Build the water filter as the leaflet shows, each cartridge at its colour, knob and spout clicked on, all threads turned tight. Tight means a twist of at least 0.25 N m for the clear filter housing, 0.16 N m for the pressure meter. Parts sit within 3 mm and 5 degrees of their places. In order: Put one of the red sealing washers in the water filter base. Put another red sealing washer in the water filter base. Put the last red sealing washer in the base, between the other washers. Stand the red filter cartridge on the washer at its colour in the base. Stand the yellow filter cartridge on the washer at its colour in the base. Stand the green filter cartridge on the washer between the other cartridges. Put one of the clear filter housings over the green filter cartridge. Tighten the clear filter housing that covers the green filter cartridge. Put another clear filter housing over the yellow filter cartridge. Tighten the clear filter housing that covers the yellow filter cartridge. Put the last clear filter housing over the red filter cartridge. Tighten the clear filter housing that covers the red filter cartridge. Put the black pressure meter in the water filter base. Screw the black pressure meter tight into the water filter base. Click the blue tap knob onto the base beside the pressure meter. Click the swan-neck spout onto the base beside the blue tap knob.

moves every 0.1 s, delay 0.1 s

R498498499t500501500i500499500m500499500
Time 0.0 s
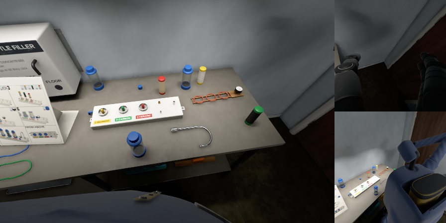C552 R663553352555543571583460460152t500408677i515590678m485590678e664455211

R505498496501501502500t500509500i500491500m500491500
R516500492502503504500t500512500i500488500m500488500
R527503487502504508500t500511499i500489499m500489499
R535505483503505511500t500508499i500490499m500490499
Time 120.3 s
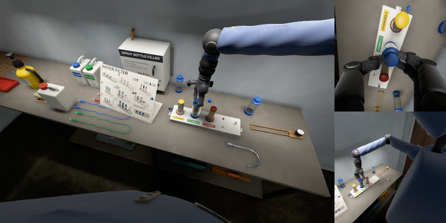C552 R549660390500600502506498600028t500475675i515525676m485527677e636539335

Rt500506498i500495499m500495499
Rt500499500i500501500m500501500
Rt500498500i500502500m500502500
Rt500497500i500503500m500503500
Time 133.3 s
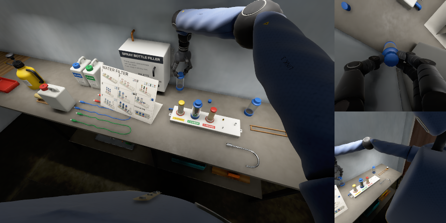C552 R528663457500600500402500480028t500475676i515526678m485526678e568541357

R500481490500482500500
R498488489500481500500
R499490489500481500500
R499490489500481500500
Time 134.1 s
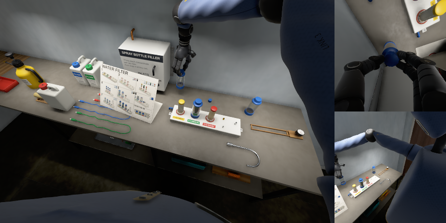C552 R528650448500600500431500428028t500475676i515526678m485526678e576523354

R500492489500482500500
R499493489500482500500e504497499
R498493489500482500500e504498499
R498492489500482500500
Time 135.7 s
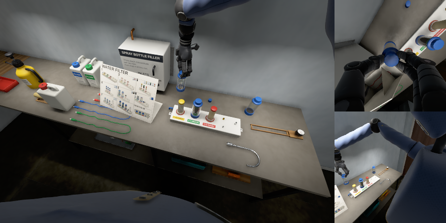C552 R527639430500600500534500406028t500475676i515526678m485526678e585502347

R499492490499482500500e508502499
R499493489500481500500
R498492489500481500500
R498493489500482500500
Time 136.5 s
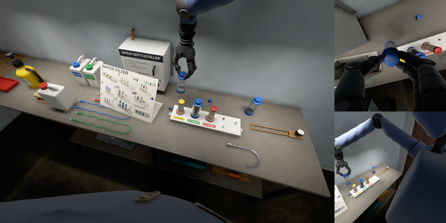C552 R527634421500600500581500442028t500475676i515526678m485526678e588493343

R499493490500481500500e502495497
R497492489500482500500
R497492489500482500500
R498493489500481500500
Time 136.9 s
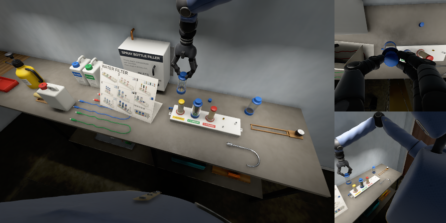C552 R526631416500600500595500467028t500475676i515526678m485526678e590490341

R499493489500482499500e503497498
R499493489500482500500e508502499
R499493489499481500500e505499498
R499493489500481500500
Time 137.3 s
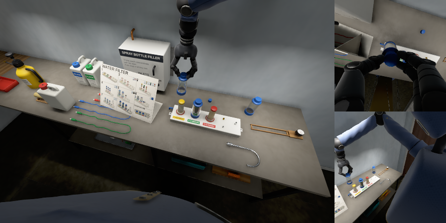C552 R526628412500600500600500495028t500475676i515526678m485526678e592486339

R497493489500482500500
R497492489500482499500
R497492490500483499500
R498495494500489500500
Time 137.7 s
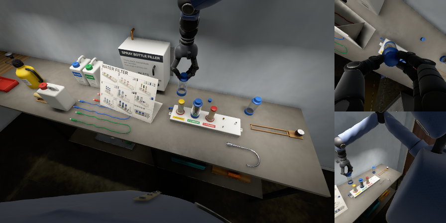C552 R526625407500600500597500524028t500475676i515526678m485526678e591481336

hold
hold
R499499499
hold
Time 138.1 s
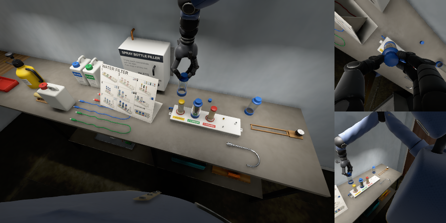C552 R526625406500600500594500533028t500475676i515526678m485526678e591480336

hold
R497498499
hold
Rt500516494i500485495m500485494
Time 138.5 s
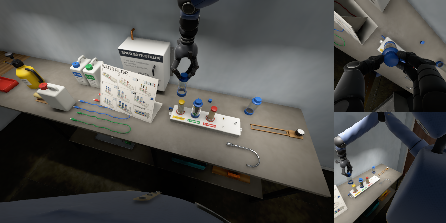C552 R526624406500600500594500533028t500475676i515526678m485526678e591479336

hold
hold
R498496495500492500500
R498494490500484500500e503498498
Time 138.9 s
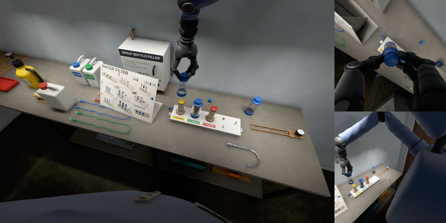C552 R526625406500600500594500533028t500475676i515525678m485526677e591479336

R498493489500482500500e508502499
R498493489500481500500e506500499
R499495489500481500500
R498496489500482500500
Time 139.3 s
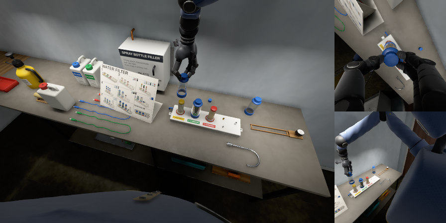C552 R525622402500600500582500557028t500475676i515525678m485526677e593478334

R498499489500482499500
R498503490500482499500
R498513492499486500500
R499521494499491500500
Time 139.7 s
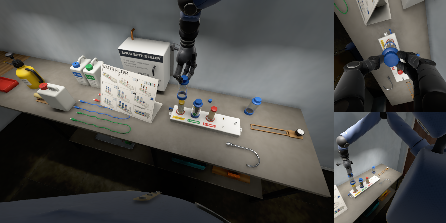C552 R525623398500600500562500579028t500475676i515525678m485526677e592474332

R499516497500496500500
hold
hold
hold
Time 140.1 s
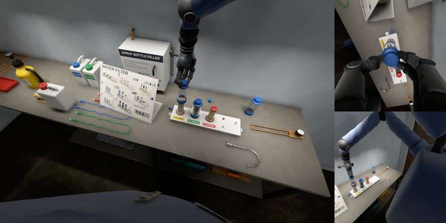C552 R525629396500600500557500582028t500475676i515525678m485526677e592477334

hold
hold
hold
hold
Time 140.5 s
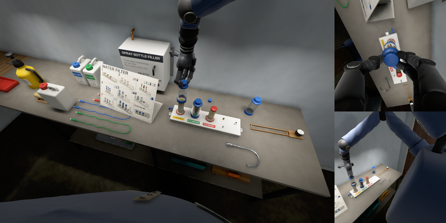C552 R525629396500600500557500582028t500475676i515525678m485526677e592477334

hold
R499507499502499500500
R499515500503499500500
R499522500502500500500
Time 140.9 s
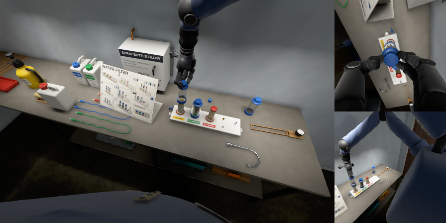C552 R525631396500600501556499583028t500475676i515525678m485526677e592478335

R499525500
R499532500
R499537499
R499537499e494527514
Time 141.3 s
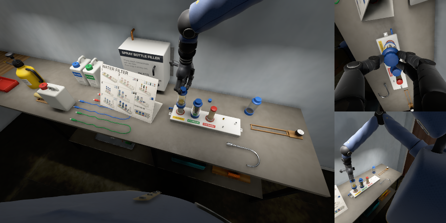C552 R525645397500600502557498582028t500475676i515525678m485526677e592486339

R499532499
R499518499
R499504499
hold
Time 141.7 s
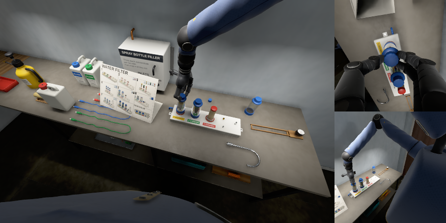C552 R525656397500600502557498582028t500475676i515525678m485526677e590494343

hold
hold
hold
R499499500
R499499500
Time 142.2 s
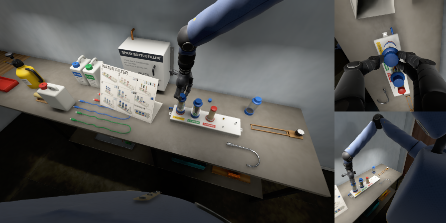C552 R525656397500600503557498582028t500475676i515525678m485526677e590494343

R499499500
hold
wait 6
R498503499501500499500
R498506498
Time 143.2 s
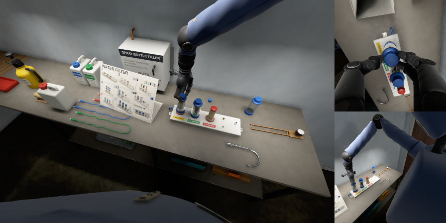C552 R526656397500600503557498582028t500475676i515525678m485526677e590494343

R498505498498500500500
R499501500497504501500
R499502500498522501500
R498502500499541500500
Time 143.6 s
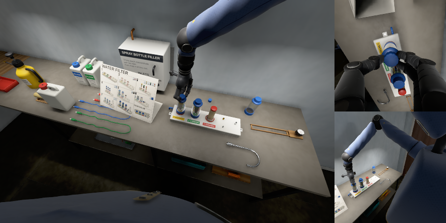C552 R525658397500600501559499581028t500474676i515525677m485526677e590496345

R499502500499551500500
R499502500499553501500
R499502500499553501500e517525504
R499502500500553501500
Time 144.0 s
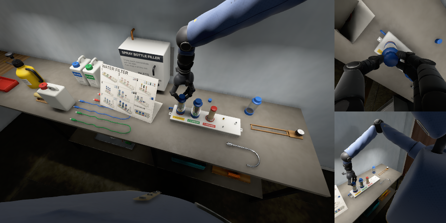C552 R525658398500600500597500525028t500474676i515525677m485525677e597505346

R499502500500552501500
R500502500500551501500
R500502499500551501500e514525502
R500502499500550501500
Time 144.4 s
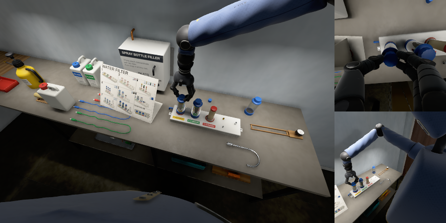C552 R526658398500600500586500450028t500474676i515524677m485525677e604514347

R500502499500550501500t500518494m500487496
R501502499500550501500
R501502499500551501500e512523500
R501502498501551500500
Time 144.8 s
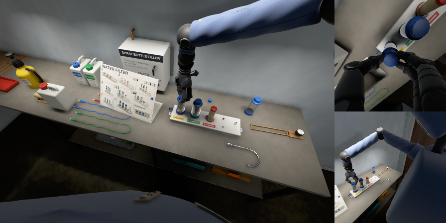C552 R526658398500600500529500404028t500474676i515524677m485525677e609523347

R501502498501550500500
R501502498500550500500
R501502497500550500500e507522500
R500502497501550500500
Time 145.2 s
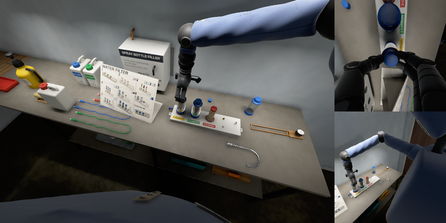C552 R526658398500600499455499411028t500474676i515524677m485525677e613532347

R500502497501550500500e507519499
R500502497500549500500
R500502497500548499500
R500502496500548499500e502519500
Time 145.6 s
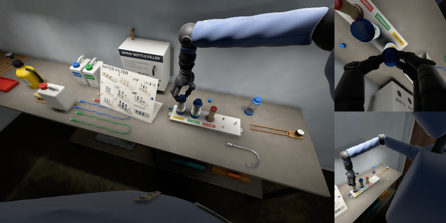C552 R526658397499600500406499465028t500474676i515524677m485525677e616539346

R499503496500548499500e503516500
R499503496500548499500e502516500
R499503497500548499500e501517501
R499503497500548499500
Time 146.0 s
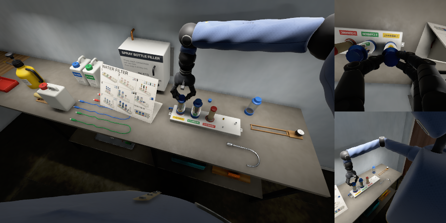C552 R526658397499600500406499535028t500474676i515525677m485525677e618545346

R499503497500548499500
R499503497499548499500e499515500
R498503497499546499500
R498503498499539499500t500511497i500490498m500490498
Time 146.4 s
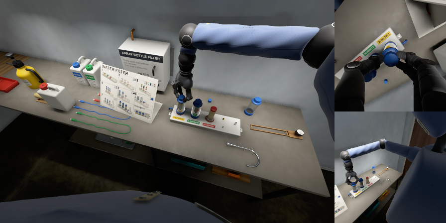C552 R526659397499600500453499588028t500475676i515525677m485526677e618552346

R499503498499522499500t500503499i500498499m500498499
Rt500499500i500501500m500501500e497483502
Rt500498500i500502500m500502500e497481502
Rt500496500i500503500m500503500e498485501
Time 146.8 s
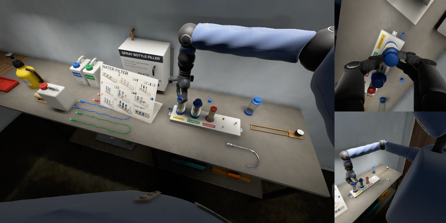C552 R525659397500600500487500599030t500474676i515526677m485527677e618554346

Rt500496500i500504501m500504501e499486501
Ri500504501m500504500e499486501
Ri500504501e498486500
Ri500505501e498486500
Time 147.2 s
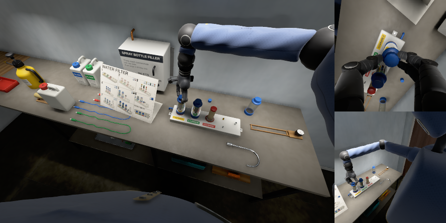C552 R525659397500600500487500599037t500469676i515528676m485530677e618553346

Rm500499500e498485500
Rm500498500e498485500
Ri500503502e498485500
Rm500498500e499486501
R499499498500500500500i500498500
